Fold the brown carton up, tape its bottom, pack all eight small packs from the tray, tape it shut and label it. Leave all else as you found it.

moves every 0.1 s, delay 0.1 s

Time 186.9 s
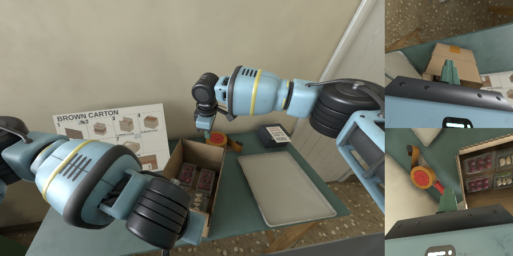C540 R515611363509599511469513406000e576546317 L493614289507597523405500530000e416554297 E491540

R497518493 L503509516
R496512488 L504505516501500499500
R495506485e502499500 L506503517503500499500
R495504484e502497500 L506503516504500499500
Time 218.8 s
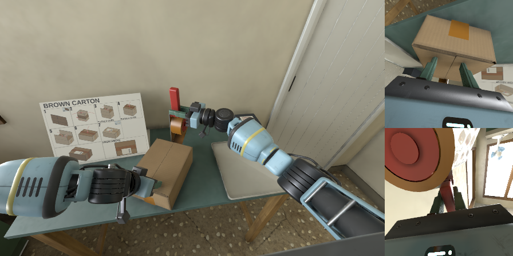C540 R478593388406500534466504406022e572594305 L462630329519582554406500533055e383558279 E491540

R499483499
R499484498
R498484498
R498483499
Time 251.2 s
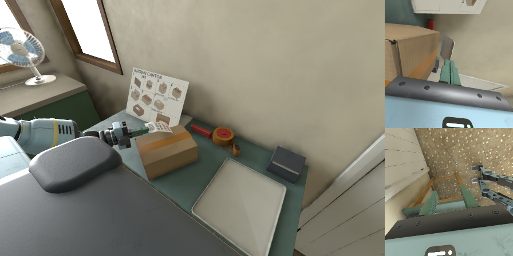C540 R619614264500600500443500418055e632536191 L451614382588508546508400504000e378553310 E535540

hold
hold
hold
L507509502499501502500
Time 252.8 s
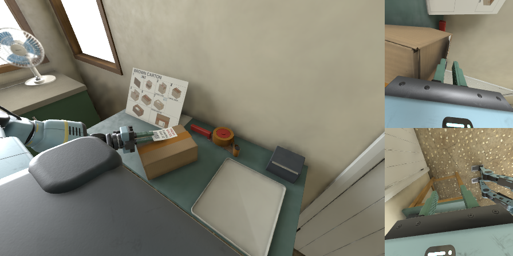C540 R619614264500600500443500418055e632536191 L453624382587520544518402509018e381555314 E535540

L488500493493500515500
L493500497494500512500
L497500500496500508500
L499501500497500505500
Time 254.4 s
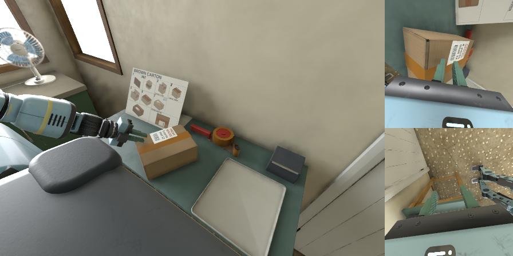C540 R619614264500600500443500418055e632536191 L447624379568565534558424529018e382534313 E535540

L500499500495500510500
L499498500494500512500
L498497500492500516500e553457525
L500496500491500517500
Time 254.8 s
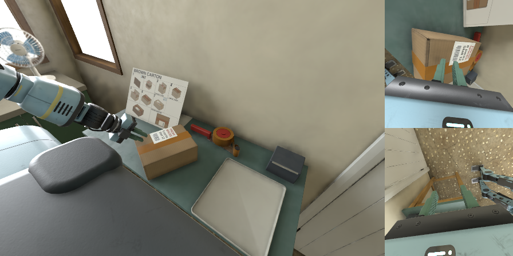C540 R619614264500600500443500418055e632536191 L447623379558576530568435534018e393521320 E535540

L503498499494500512500
hold
L498500500499500500500
hold
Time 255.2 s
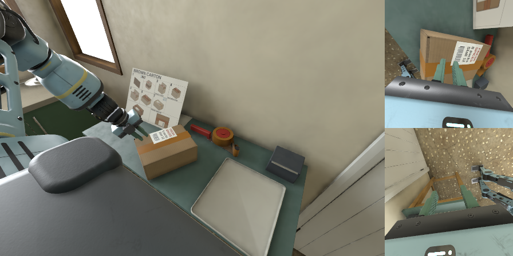C540 R619615264500600500443500418055e631536191 L447622379541588522579453540018e410510327 E535540

L499500500
L501500500500500500482
L508502505
L516504511e519502511
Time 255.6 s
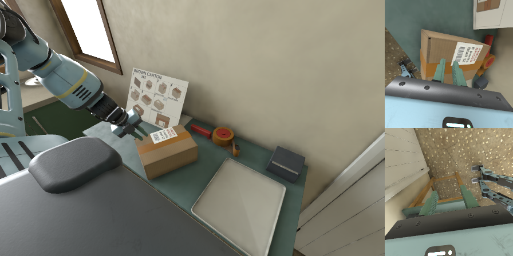C540 R619614264500600500443500418055e632536191 L447622379542588521579453540014e411510327 E535540

L520505514e525503514
L520505513500500501500e524504513
L514508509e517505510
L506513503e510509509
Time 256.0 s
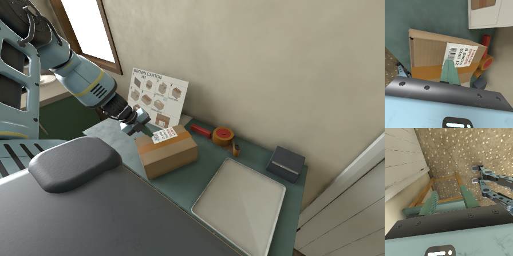C540 R619614264500600500443500418055e632536191 L456624385542588521579453540000e420511332 E535540

Re500502499 L502513502e504510507
L500513501e502509505
L500508500e501506503
Le502503502
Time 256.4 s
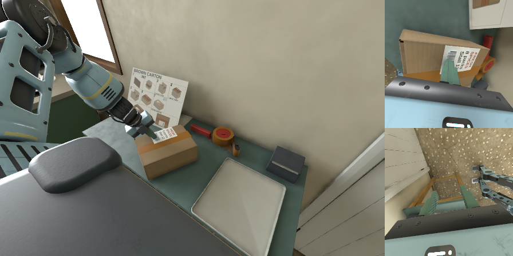C540 R619614264500600500443500418055e632536191 L457628386542588521579453540000e423515335 E535540

hold
hold
L499500498
L501493500e513490499
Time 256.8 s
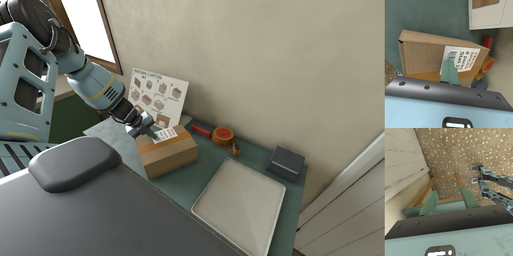C540 R619615264500600500443500418055e632537192 L458629387542588522579452539000e424515336 E535540

L514492508e524493503
L527496514e528499506
L521506510
L507513504
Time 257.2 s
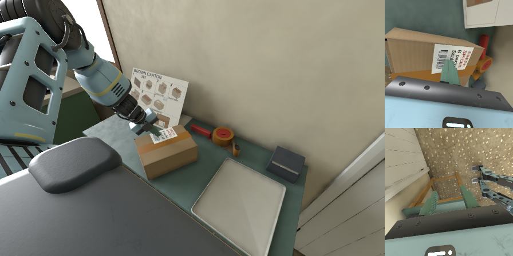C540 R619614264500600500443500418055e632537191 L464626389542588521579453540000e432513337 E535540

L500509501
L499505500
L499499500
L501493502
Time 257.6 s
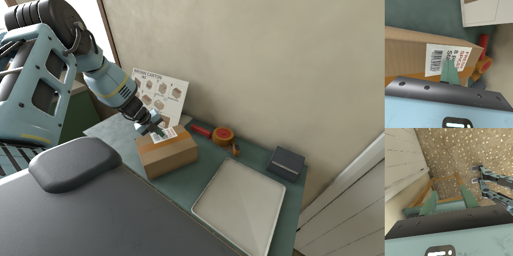C540 R619614264500600500443500418055e632537192 L466629390542588521579453539000e434516339 E535540

L515492509
L527496514
L521506510
L507512504
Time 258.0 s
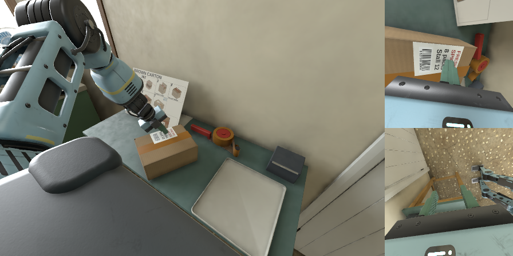C540 R619614264500600500443500418055e632537191 L472627393542588521579453540000e441515339 E535540

L499510501
L498502500
L496486500e496489495
L492468501500500500530e491476488
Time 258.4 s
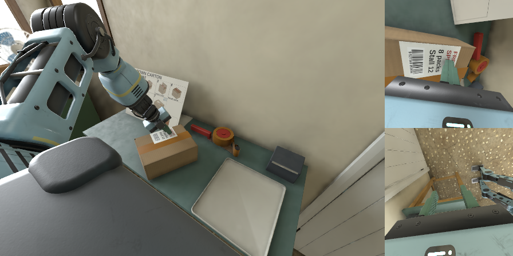C540 R619614264500600500443500418055e632537192 L474629394543588521579452539000e443517340 E535540

L479459505e487473485
L462463506e486479487
L452467509e484483488
L450467511e482487489
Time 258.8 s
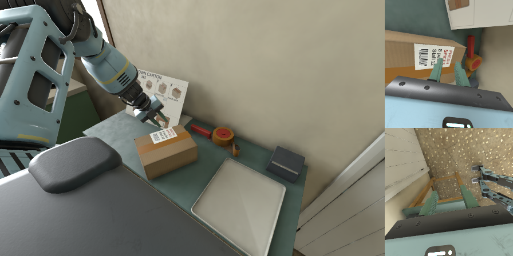C540 R619614264500600500443500418055e632537191 L464614396542588521579453540030e437507334 E535540

L449467512e483491490
L453469510e483494492
L470483505
hold
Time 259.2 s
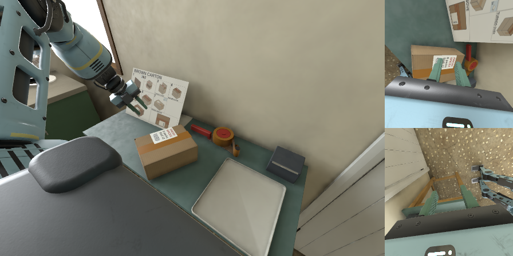C540 R619615264500600500443500418055e632537191 L443599400542588521579453540030e430503330 E535540

hold
hold
L500500500
hold
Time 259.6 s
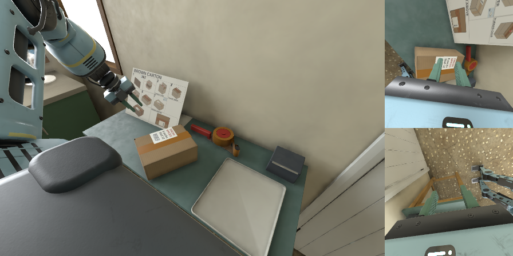C540 R619615264500600500443500418055e632537191 L440597401542588521579453540030e428502329 E535540

hold
L500500500
hold
hold
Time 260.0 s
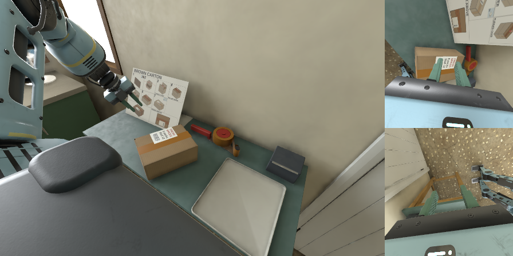C540 R619614264500600500443500418055e632537191 L440597401542588521579453540030e429502329 E535540

hold
hold
hold
hold
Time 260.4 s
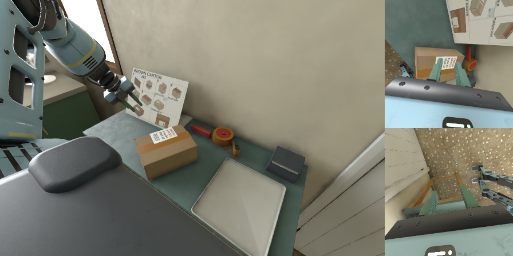C540 R619614264500600500443500418055e632537191 L440597401542588521579453540030e429502329 E535540

hold
hold
hold
hold
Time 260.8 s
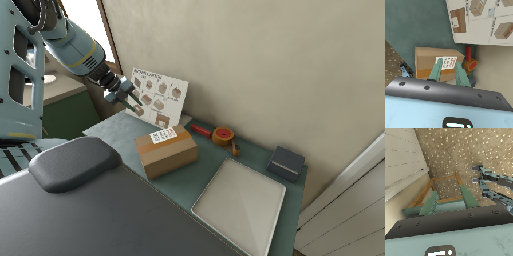C540 R619614264500600500443500418055e632537191 L440597401542588521579453540030e429502329 E535540

done
